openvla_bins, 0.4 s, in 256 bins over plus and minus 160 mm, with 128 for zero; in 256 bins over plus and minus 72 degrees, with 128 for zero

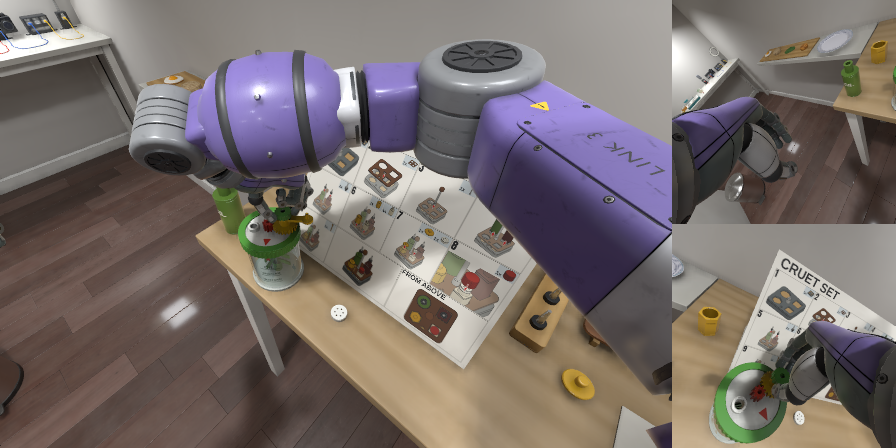R -89 -23 506, 0 64 76, 83 -43 36, 22, tips 14 28 124, 24 65 125, 7 65 125, -10 43 56. L -401 34 336, 0 69 72, 29 69 -66, 28, tips 15 -25 124, 24 -68 125, 6 -68 125, -10 -41 66. Base. Head -12 46. Camera 1418, 0 -70 -72

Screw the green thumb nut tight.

128 126 126 128 114 114 86 128 122 128 128 134 128 128 134 128 128 128 131 128 128 128 128 128 128 76 128 128 128 128 128 128 128 128 128 128 128 128 128 128 128 128 128
